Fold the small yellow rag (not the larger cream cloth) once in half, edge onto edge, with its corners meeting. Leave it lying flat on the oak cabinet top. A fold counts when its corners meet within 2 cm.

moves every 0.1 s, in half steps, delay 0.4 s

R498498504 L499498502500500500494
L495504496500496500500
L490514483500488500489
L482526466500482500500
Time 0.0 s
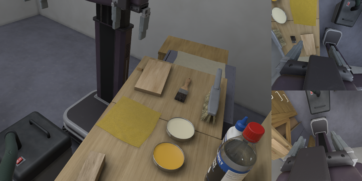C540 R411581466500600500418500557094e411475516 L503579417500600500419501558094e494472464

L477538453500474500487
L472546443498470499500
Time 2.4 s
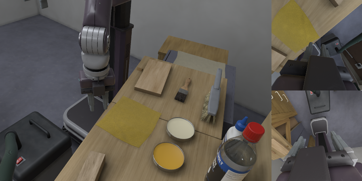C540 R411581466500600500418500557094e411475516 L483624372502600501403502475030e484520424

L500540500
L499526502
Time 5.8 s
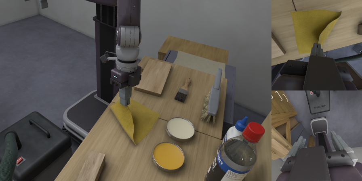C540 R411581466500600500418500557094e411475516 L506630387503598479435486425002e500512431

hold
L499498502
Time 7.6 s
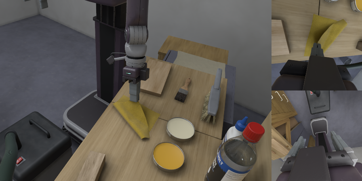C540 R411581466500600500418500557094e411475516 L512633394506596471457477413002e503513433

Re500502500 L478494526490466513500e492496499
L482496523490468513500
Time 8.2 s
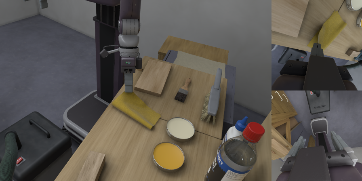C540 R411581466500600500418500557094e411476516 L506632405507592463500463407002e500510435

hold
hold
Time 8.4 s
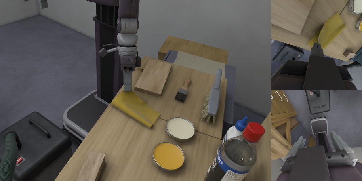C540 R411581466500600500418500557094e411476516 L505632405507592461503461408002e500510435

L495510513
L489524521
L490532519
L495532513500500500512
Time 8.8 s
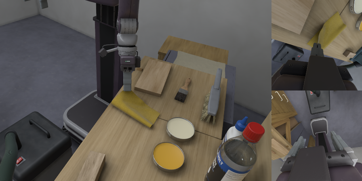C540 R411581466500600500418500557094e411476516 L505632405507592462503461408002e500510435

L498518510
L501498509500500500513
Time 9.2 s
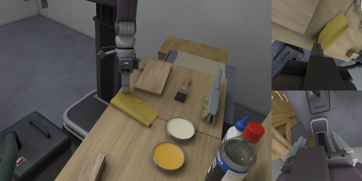C540 R411581466500600500418500557094e411476516 L504637408507592462503461408002e499516434

L498472514
L499460513
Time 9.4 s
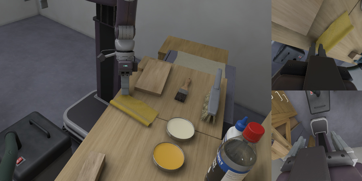C540 R411581466500600500418500557094e411476516 L503639408507592462503462408014e499517433

L499444513
L499430513
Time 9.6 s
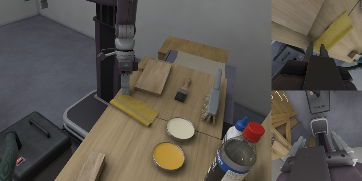C540 R411581466500600500418500557094e411476516 L504638409507592462503462408026e499516434

L500420511
L499416506
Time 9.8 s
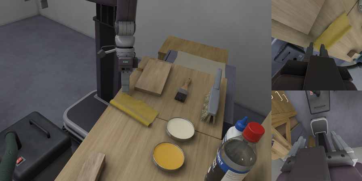C540 R411581466500600500418500557094e411476516 L503635411507592462503462408026e499513435

L500426504
L499442502
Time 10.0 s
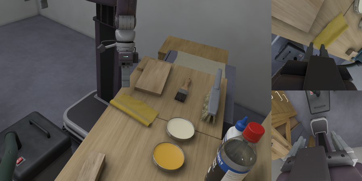C540 R411581466500600500418500557094e411476516 L503628412507592462503462408026e498504439

L499468502
L499488502
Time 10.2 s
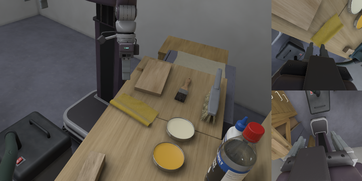C540 R411581466500600500418500557094e411476516 L503619413507592462503461408026e498495444

hold
hold
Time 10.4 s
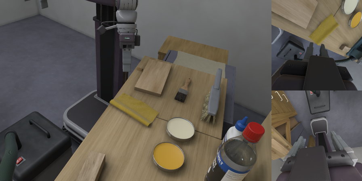C540 R411581466500600500418500557094e411476516 L503612413507592462503461408026e497489448

hold
hold
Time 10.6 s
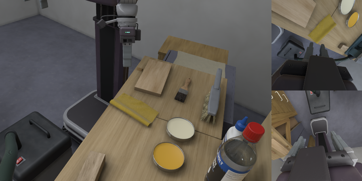C540 R411581466500600500418500557094e411476516 L503609413507592462503462408026e497488449

hold
hold
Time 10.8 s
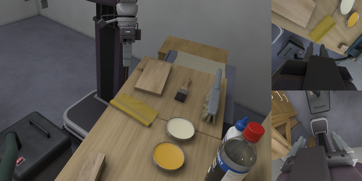C540 R411581466500600500418500557094e411476516 L503609413507592462503462408026e497488449

hold
hold
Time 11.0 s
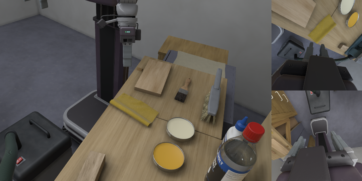C540 R411581466500600500418500557094e411476516 L503609413507592462503462408026e497488449

hold
hold
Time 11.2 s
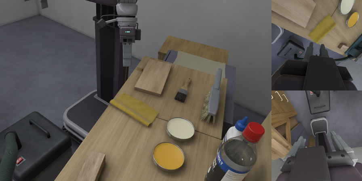C540 R411581466500600500418500557094e411476516 L503609413507592462503462408026e497488449

hold
hold
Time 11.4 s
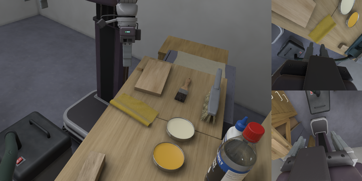C540 R411581466500600500418500557094e411476516 L503609413507592462503462408026e497488449

hold
hold
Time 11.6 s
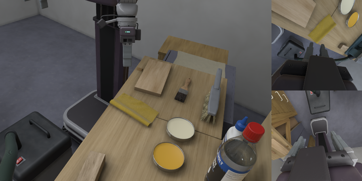C540 R411581466500600500418500557094e411476516 L503609413507592462503462408026e497488449

done
